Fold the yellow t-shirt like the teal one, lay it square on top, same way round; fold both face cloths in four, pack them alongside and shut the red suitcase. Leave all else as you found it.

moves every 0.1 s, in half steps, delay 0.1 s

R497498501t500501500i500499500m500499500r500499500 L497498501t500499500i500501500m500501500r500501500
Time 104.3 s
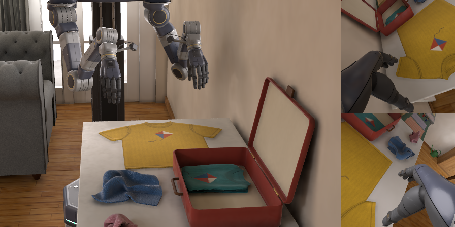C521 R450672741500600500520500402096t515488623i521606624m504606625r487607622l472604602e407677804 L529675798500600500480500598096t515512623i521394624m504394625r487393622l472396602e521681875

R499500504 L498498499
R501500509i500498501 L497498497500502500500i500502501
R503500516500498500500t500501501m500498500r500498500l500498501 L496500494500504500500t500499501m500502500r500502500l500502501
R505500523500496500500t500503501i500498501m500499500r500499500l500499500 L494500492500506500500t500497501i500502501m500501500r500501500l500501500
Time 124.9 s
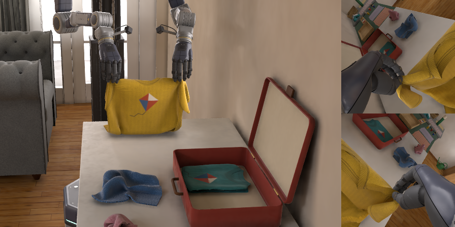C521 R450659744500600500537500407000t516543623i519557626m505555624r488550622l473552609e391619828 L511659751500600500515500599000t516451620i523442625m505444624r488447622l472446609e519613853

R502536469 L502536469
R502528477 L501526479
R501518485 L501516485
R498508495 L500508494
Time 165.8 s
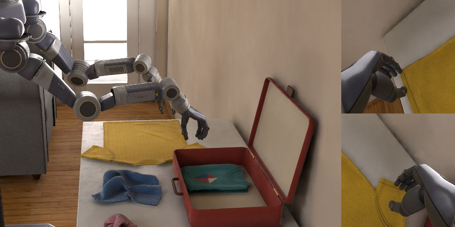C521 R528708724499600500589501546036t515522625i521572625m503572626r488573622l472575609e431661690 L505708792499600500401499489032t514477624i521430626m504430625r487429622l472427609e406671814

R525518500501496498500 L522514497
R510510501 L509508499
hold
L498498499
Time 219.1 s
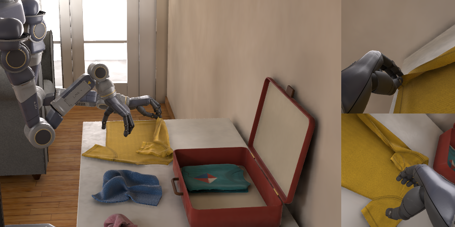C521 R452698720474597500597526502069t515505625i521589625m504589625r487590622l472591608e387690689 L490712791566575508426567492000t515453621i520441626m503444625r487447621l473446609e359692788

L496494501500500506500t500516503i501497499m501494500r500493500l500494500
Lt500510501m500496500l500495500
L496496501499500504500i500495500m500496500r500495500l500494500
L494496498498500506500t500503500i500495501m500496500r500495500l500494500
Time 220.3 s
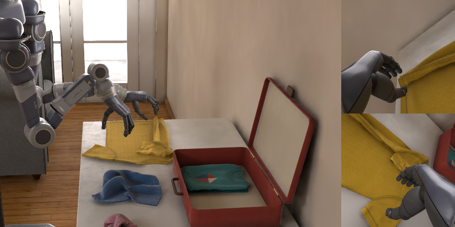C521 R452698720474597500597526502069t515505625i521589625m504589625r487590622l472591608e387690689 L483709790549587506413549491032t515477624i521429625m504429625r487429621l472427609e359692789

L500486500498500525500t500505500i500496500m500496500r500496500l500496500
L502484501497500527500i500496500m500496500r500496500l500496500
L504482499497500527500t500505500i500496500m500495500r500496500l500496500
L504482499497500527500i500497500r500496500l500497500
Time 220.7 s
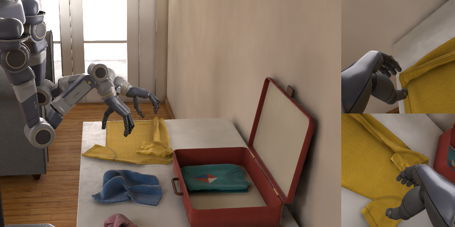C521 R452698720474597500597526502069t515505625i521589625m504589625r487590622l472591608e387690689 L482706789530595504405530490044t515483624i521424625m504424625r487423621l472421610e372688808

L505480498497500527500t500505500i500495500m500496500r500495500l500496500
L505480498495500526500m500497500
L505482498496500524500t500504500i500496500m500496500r500496500l500496500e561464536
L505484498497500520500t500503500i500497500l500497500
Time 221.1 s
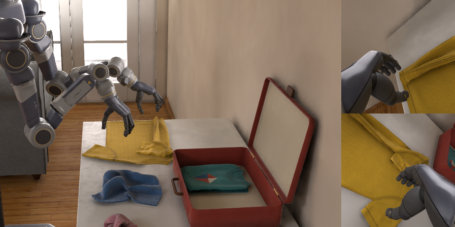C521 R452698720474597500597526502069t515505625i521589625m504589625r487590622l472591608e387690689 L483703789510599501401510489053t515487624i521419625m504419625r487418621l472417610e386681817

L504488499499500515500t500503500m500497500r500498500l500497500
L503490499499500510500
L501494498
hold
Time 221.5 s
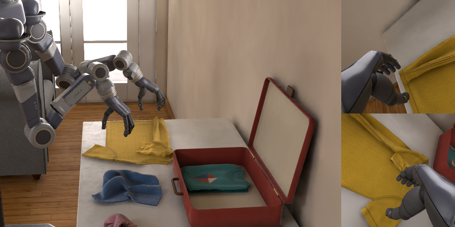C521 R452698720474597500597526502069t515505625i521589625m504589625r487590622l472591608e387690689 L484700789500600500401500489059t515490624i521416625m504416625r487416621l472413610e392677819

hold
L503502499501500504500
L508504496500500511500
L511508493499500516500
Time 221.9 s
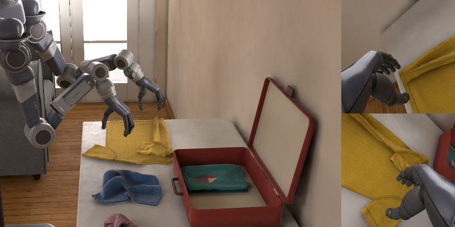C521 R451698720474597500597526502069t515505625i521589625m504589625r487590622l472591608e387690689 L484701789497600500401497489060t515491624i521416625m504416625r487416621l472413610e395676819

L513512494497500520500
L515516495496500524500
L513520494497500527500
L506526496498500518500
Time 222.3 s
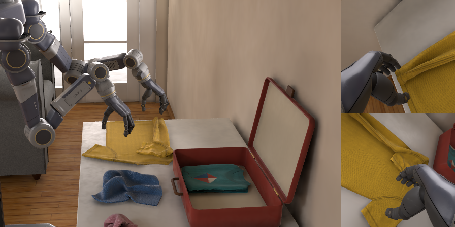C521 R452698720474597500597526502069t515505625i521589625m504589625r487590622l472591608e387690689 L487704787480598498403480489060t515491624i521416625m504416625r487416621l472413610e404670818

L499528497499500508500
L496526501
L492520499
L484512497
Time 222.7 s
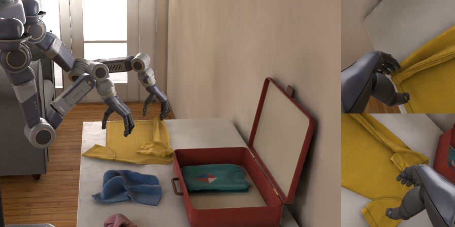C521 R452698720474597500597526502069t515505625i521589625m504589625r487590622l472591608e387690689 L487710787474596497404473489060t515491624i521416625m504416625r487416621l472413610e404671817

L476504496
L468500495
L463500496e477512507
L463500496
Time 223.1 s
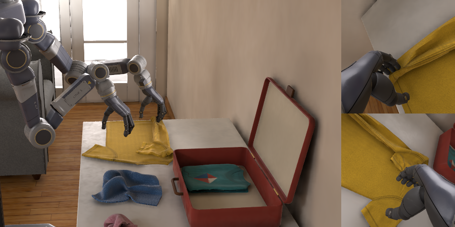C521 R452698720474597500597526502069t515505625i521589625m504589625r487590622l472591608e387690689 L481712786474597497404474489060t515491624i521416625m504416625r487416621l472413610e399674818

L466500494
L466500494
L466500494
L468500495
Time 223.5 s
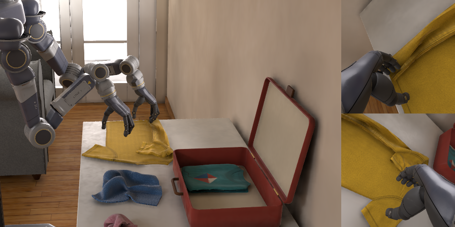C521 R452698720474597500597526502069t515505625i521589625m504589625r487590622l472591608e387690689 L474712785474597497404474489060t515491624i521416625m504416625r487416621l472413610e393677817

L470500496t500499500m500501500l501501500
L472498496
L473496497501500498500i500501500m500500501r500502500l500503500
L476490496500500494500t501494500i500503500m500501500r500506500l500506500
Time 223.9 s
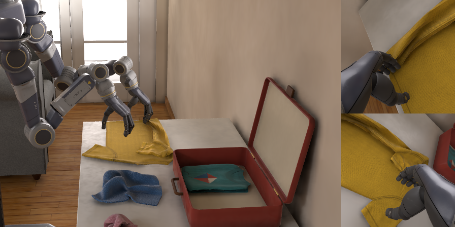C521 R452698720474597500597526502069t515505625i521589625m504589625r487590622l472591608e387690689 L468712785474597497404474489059t515490624i521416625m504416625r487416621l473414610e388680816

L478484497501500492500t500497500m500503500r500503500l500501500
L480476497501500492500t500494500i500503500m500502500r500505500l500504500
L480472497501500492500t500499500m500503500r500500501l500499500e486504504
L484470497503500492500t500496500i500502500m500501500r500504500l500504499e490500505
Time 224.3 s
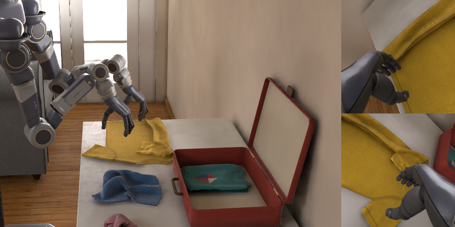C521 R452698720474597500597526502069t515505625i521589625m504589625r487590622l472591608e387690689 L463708784481598497403480489051t515485624i521419625m504418625r487421621l472419610e383683816

L488472498503500492500t500501500i499500500r500499500l500499499e495500502
L491478497i500501500m500501500
L492484497499500497500l500498500
L496490499
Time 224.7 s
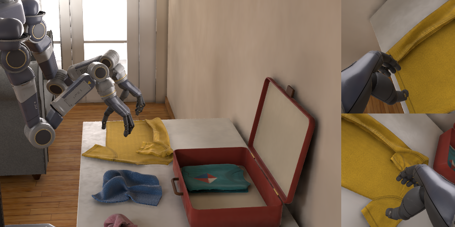C521 R452698720474597500597526502069t515505625i521589625m504589625r487590622l472591608e387690689 L461703784485599498402485489050t515485624i521420625m504420625r487421622l472419609e382683816

Lm500501500
hold
hold
R494502498500502500500i500499500m500499500r500499500 L494500498501500498500
R489504496499504497500m501500500r500497500l500498501 L492502499t500499500r500501500l500501500
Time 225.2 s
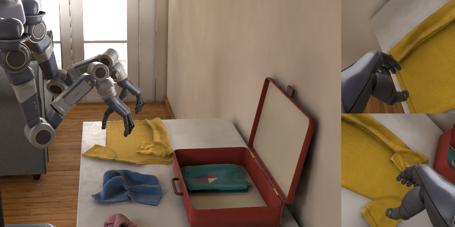C521 R451698720474597500597526502069t515505625i521589625m504589625r487590622l472591608e387690689 L461702784486599498402486489050t515486624i521421625m504421625r487420622l472418609e381683816

R484506497498508495500t500506500i500497500m500498500 L485504501501500498500t500495500i500503500m500502500
R480508495498510493500t500503500i500496500m500497500l500496501 L480506502501500496500t500497500m500503500r500503500l500503500
R475512493499510491500t500501500i500499500m500499500r500497500 L479508499501502496500t500493500i500503500r500502500l500502500
R473514493500512489500t500509500i500494500m500496500r500495500l500495500 L477510500502500494500t500499500i500502500m500503500r500503500l500503500
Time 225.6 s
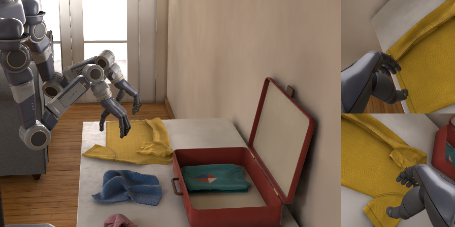C521 R447700719479598500598521495063t515508625i521586625m504587625r487587622l473587610e381692686 L458704784488599499401488489043t515482624i521424625m504423625r487423622l472421609e376686813

R472514495500514489500t500502500i500496500r500497500l500498500 L475510500502500494500t500495500i500503500m500501500
R473514493499514491500t500504500i500495500m500495500r500495500l500496500 L475510500499500496500t500501500m500503500r500503500l500503500
R473516493499512491500t500502500i500497500m500495500 L475510500499500496500t500496500m500501500
R472516495499512491500t500504500m500499500r500495500l500495500 L475510500502500494500t500499500i500502500m500503500r500503500l500503500
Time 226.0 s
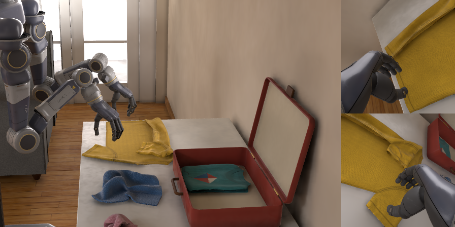C521 R442704718486599501598514485054t515512625i521581625m504582625r487581622l473583610e372693680 L452706784492600499401492489038t515479624i521426625m504426625r487425622l472424609e365690804

R473514493499514491500t501516498i500492499m500497499r500496500 L473512499501500496500t500496499m500501500
R473514493499514491500t500504500i500495500m500495500r500495500l500497500 L475508498499500496500t500499500i500502500m500503500r500503500l500502500
R473516493499512491500t500502500i500496500m500495500l500497500 L481504500501500492500t500496500i500502500m500501500e467494321
R473516493499512491500t499499501i500497501m500496501r500496500l500497500 L479506499t500500501i500502500m500503500r500502500l500502500e478474319
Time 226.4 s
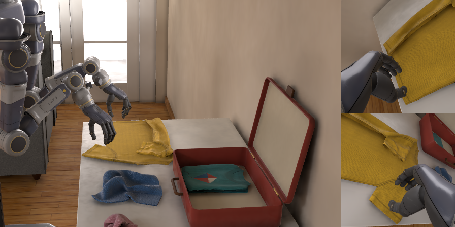C521 R437707717494600501597507475041t515520624i521575625m504577625r487576622l472578610e365692674 L448708785497600499401497489033t515476624i521429625m504428625r487429622l472426609e356692776

R475512493499512491500m500495500l500497500 L473512497t500496499i500503499e482470375
R478510497498510493500t500508499i500496500m500498500r500497500l500497500 L477510500501500496500t500501500i500501500r500501500l500502500e480478436
R484508499499508496500t501518496i500491498m500495499 L482508502e479486469
R488506498499506496500t500500499i500499500m500498500 L489504500i500500501
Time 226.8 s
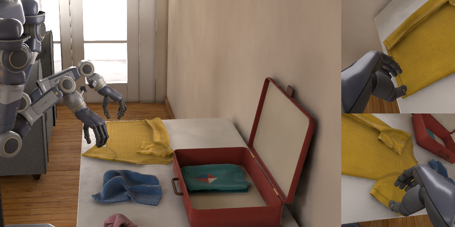C521 R432710715499600501594501467029t515528624i521569625m504573625r488572622l472575610e360691670 L444710785499600500401499489029t515475624i521430625m504430625r487430622l472428609e352686757

R494504500t500495501 L494502500
hold
hold
hold
hold
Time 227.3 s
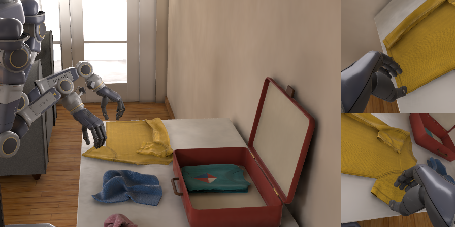C521 R432710715500600500594500466034t515523625i521571626m504572625r488572622l472574610e360691669 L443710785499600500401499489030t515476624i521431626m504430625r487430621l472428609e351686756

hold
L499500502
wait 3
R498502499 L496500499
R497504497 L496504501
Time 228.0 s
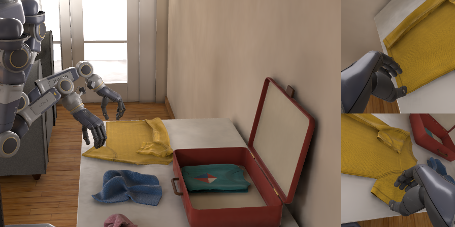C521 R432710715500600500594500466034t515523625i521571626m504572625r488572622l472574610e360691669 L443711785499600500401499489030t515476624i521431626m504430625r487430621l472428609e351686756

R498508495500502500500 L497508501
R500512494 L497512501
R500516494500502500500 L496514501
R498516493500504500500 L494516500
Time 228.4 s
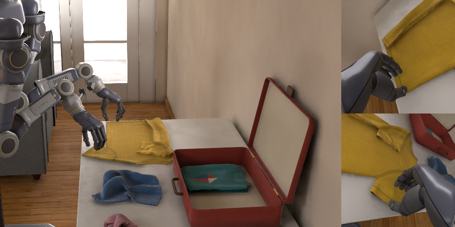C521 R432713714500600500594500465034t515523625i521571626m504572625r488572622l472574610e358690668 L443713785499600500401499489030t515476624i521431626m504430625r487430621l472428609e350685755

R498514493 L496516501
R500512494500502500500 L496514501
R499510496 L497508501
R499508497 L496506501
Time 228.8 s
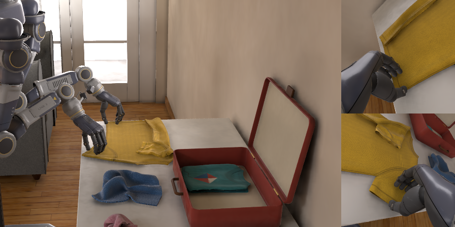C521 R432716713500600500593500463034t515523625i521571626m504572625r488572622l472574610e357690667 L442716785500600500401500489030t515476624i521431626m504430625r487430621l472428609e349684753

R499506497i500501500 L497508501
hold
Lm500501500
Rt499500500 L498506499501500503500
hold
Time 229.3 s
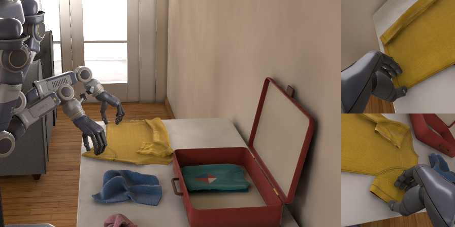C521 R432716713500600501593500463034t516522625i521571625m504571625r488572622l472574610e357690667 L442716785500600500401500489030t515476624i521431625m504431625r487430621l472428609e349684753

hold
Rt499501500i499500500r500497500l500497500 Lr500503500l500503500
R501506496t500507499i500497500m500499500r500494500l500493500 L499506502t500493499i500504499m500501500r500506500l500506500
R503506497t501517496i500491498m500496499 Lt501483496i499509498m500504499
Rt502527491i500486496m500493498r500496500 L502506501t502474491i499514496m500507498r500504500
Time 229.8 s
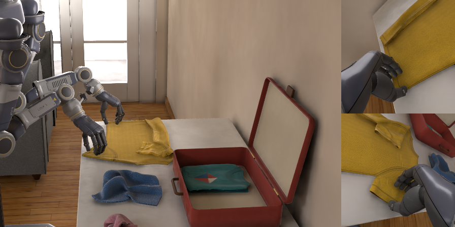C521 R433716713500600501593500463030t515525624i521569625m504570625r488568622l472570610e357690667 L442716785500600500401500489025t515473624i521433625m504432625r487434622l472432609e349684754

R501504498t503532487i499482494m500491497r500497500l500497500 Lt503470487i499517495m500509497r500503500l501503500
R501502498m500492498r500497500l500497500 L500504500i500513496m500508498r500503500l500503500
R503500499t502515494i499489497r500497500l500497500 L500502500t502485493i500512496r500503500l500503500
R503500499t502515493i500487496m500495500r500496500l500496500 L502502501t502485493i500513496m500505499r500503500l500503500
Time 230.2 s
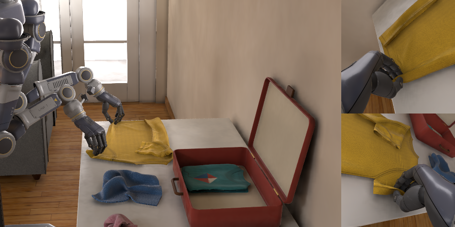C521 R433716712500600500593500463000t516546618i521561623m504561622r488564622l472566610e357690668 L443716785500600500401500489000t516455619i521441623m504439623r487438622l472436609e349685754

R503502499i500486496l500496500 Lm500505499r500503500l500503500
R503502499t502515493i500485495m500495499r500496500l500496500 L502504501t502484493i499514496m500506499r500503500l500503500
R503502499m500495499 L502504501r500503500l500503500
R503502499t502517492i499484495m500494499r500497500l500497500 L502504501t502482492i499515495m500507498r500503500l500503500
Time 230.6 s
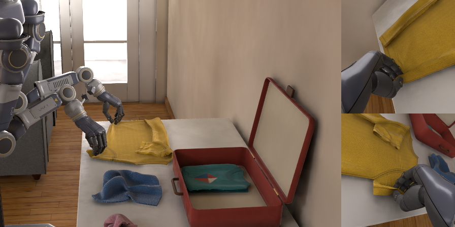C521 R434716712500600500593500463000t516546619i521560624m504559623r488559622l472561610e357690668 L444716785500600500401500489000t516455619i521441624m504441624r487442622l472440609e350685755

R503502499t502518491 L502506501
R503502499t503520490i498483494m501494498r500498500 L504506501t503479490i499517493m501507497r500502500l500502500
R504504499t503522489i498481493m501493497r500498500l501498500 Lt503478489i498517493m501508497r500502500
Rr500498500 L503506499t503477488i498518493l501502500
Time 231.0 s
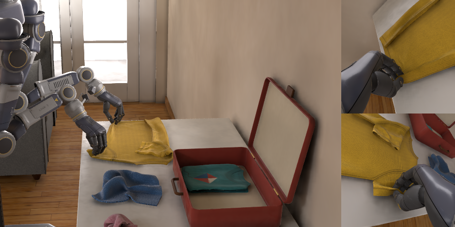C521 R435716712500600501593500463000t516546620i521559625m504558624r488557622l472559610e357690668 L444716786500600500401500489000t517455620i522442625m504442624r487444622l472443609e350686756

R503504499t504523488i499480492m500492497r500498500l500498500 L502506501t503476487i498519492m500508497
R503504499r500498500 L503506503i500520492m500508497r500501500
Rt504524487i500479491l500498500 Lt504476487r500501500l500501500
R501504498m501492496 Li500521492
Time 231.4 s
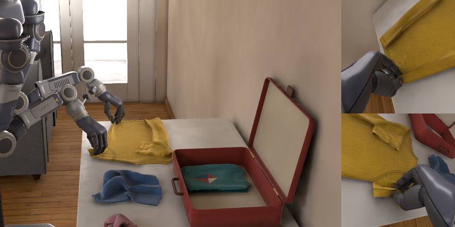C521 R435716712500600501593500464000t515546620i520559625m504558624r488554622l472556610e357690668 L445716786500600500401500489000t517454620i522441625m504444624r487446622l473444609e351686757

Rt504524487m501491496r500499500 Lt502476487m500507497r500502500l500502500
Rt503523487i492484493r500498500l500499499
Lt502475486i495521491r500502500
Rl500499500 Lm501506497l500501500
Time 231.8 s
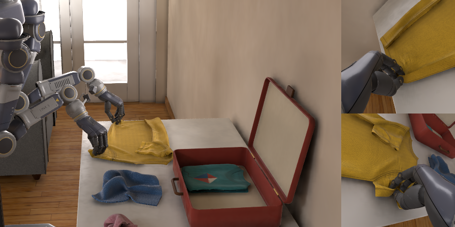C521 R435716712500600501593500463000t515548620i526556625m504558624r488553622l472555609e357690668 L445716786500600500401500489000t517453620i524442626m504447623r487448622l473446609e351686757

Ri495482492m501490496
Ri496481492
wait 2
Rt506523487i497481491
Rm501489495
hold
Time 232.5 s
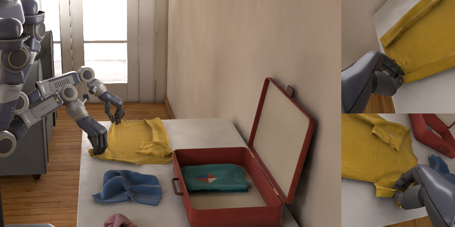C521 R435716712500600501593500463000t513548620i522556625m503559625r488552622l472554609e357690668 L445716786500600500401500489000t517453620i523442626m504447623r487449622l473447609e351686757

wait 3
Le496502505
Le493506519
Lm500507497e491508526
R498502499 L498506499e493508527
R501496498 L500502500t503475486e497508522
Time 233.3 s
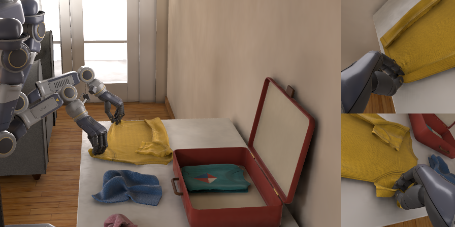C521 R435716712500600501593500463000t513548620i522556625m503559625r488552622l472554609e357690668 L445716786500600500401500489000t517453621i523442626m504447623r487449622l473447609e350687760

R503488499500498500500 L500496500r500501500e500506519
R504478499500496500500 L500490500t503474486l500501500e503504516
R506470500500494500500 L502484501i496523490e505506515
R510468501500492500500 L502482501e507506517
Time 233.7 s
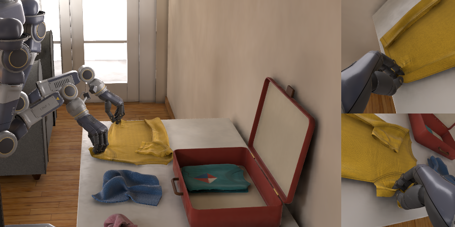C521 R436714711500600500594500465000t513548620i522556625m503559625r488552622l472554609e358690669 L445715786499600500401499489000t517453621i523441626m503447624r487449622l472447609e349688764

R513472500499492502500 L502484501t503474485m501508497r500501500l500501500
R517476500501490503500 L504486499499500502500
R521480501501488504500 L506488500498500506500i494524490
R525482502502486507500 L508488501497500508500t502473485r500501500l500501500
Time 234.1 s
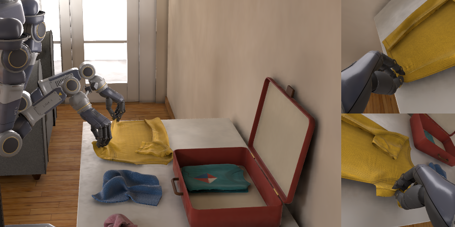C521 R440707711498600501596502472000t513548620i522556625m503559625r488552622l472554609e363692674 L446711786498600500401498489000t518452621i525442626m503448624r487450622l472448609e353691772

R531484502502484507500 L508490503499500508500m501507496
R535486504502484507500 L508492503499500508500t503473484i495525489
R535488504501486509500 L508494501499500508500t503473484
R537490502501486509500 L510496501499500508500
